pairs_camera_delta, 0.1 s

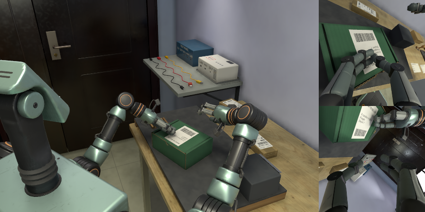R 187 35 1021, -41 0 91, -75 -56 -34, 40, tips 0 -29 146, 12 28 147, -12 28 146. L 52 106 1115, 83 53 17, 19 1 -98, 0, tips 0 6 145, 12 -3 146, -12 -3 146. Base. Camera 772, -3 -88 -47

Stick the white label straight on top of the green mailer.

R: position x=+0 y=+0 z=+0 grip=+1 thumb thumb_x=+0 thumb_y=+0 thumb_z=+0 index index_x=+0 index_y=+0 index_z=+0 middle middle_x=+0 middle_y=+0 middle_z=+0 | L: position x=+24 y=-9 z=+17 thumb thumb_x=+0 thumb_y=-2 thumb_z=+0 index index_x=+0 index_y=+2 index_z=+0 middle middle_x=+0 middle_y=+1 middle_z=+0 | base forward=+0 left=+0 turn_left=+0.0
